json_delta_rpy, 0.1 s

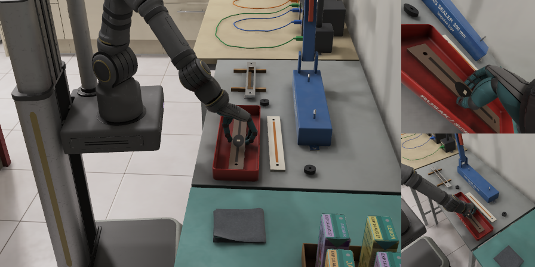R 396 -216 20, 0 0 -100, 99 -13 0, 31, tips 12 18 104, 17 61 105, 3 61 105. Base. Camera 307 -1333 729, -1 85 -52, 100 -1 -4

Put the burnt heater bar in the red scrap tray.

{"arm": {"position": {"x": -0.3, "y": 0.0, "z": -0.6}, "grip": 0.36, "thumb": {"thumb_x": 0.0, "thumb_y": -6.1, "thumb_z": 0.1}, "index": {"index_x": 0.0, "index_y": 4.0, "index_z": 0.0}, "middle": {"middle_x": 0.2, "middle_y": 3.1, "middle_z": 0.1}}}
